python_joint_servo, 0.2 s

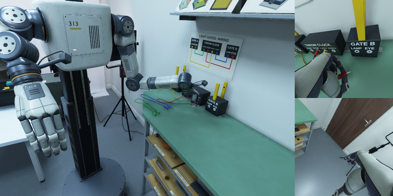R joints 40 65 -41 136 -135 85 -122, 456 -252 262, 0 0 -100, 100 0 0, 96, tips 15 -12 123, 21 106 124, 4 106 125, -13 107 122, -28 104 102. L joints -2 13 25 103 -20 -89 90, 399 544 46, 29 5 -96, 35 -94 5, 1, tips 18 -34 106, 19 -57 108, 7 -45 63, -11 -43 56, -22 -42 51. Torso joints 843. Base. Camera 860 -307 546, -65 61 -45, 67 74 5
right.servo_j([0.692, 1.138, -0.724, 2.368, -2.348, 1.476, -2.131])
right.gripper.move(0.096)
right.move_thumb(0.015, -0.012, 0.123)
right.move_index(0.021, 0.106, 0.124)
right.move_middle(0.004, 0.106, 0.125)
right.move_ring(-0.013, 0.107, 0.122)
right.move_little(-0.028, 0.104, 0.102)
left.servo_j([-0.034, 0.228, 0.443, 1.792, -0.356, -1.559, 1.566])
left.gripper.move(0.001)
left.move_thumb(0.018, -0.034, 0.106)
left.move_index(0.019, -0.057, 0.108)
left.move_middle(0.007, -0.045, 0.063)
left.move_ring(-0.011, -0.043, 0.056)
left.move_little(-0.022, -0.042, 0.051)
torso.move(0.843)
base.move(0.000, 0.000, 0.000)

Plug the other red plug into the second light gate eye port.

right.servo_j([0.691, 1.139, -0.723, 2.366, -2.347, 1.473, -2.132])
left.servo_j([0.148, 0.196, 0.437, 1.648, -0.500, -1.715, 1.770])
left.gripper.move(0.000)
left.move_thumb(0.019, -0.043, 0.102)
left.move_index(0.020, -0.049, 0.103)
left.move_ring(-0.011, -0.044, 0.055)
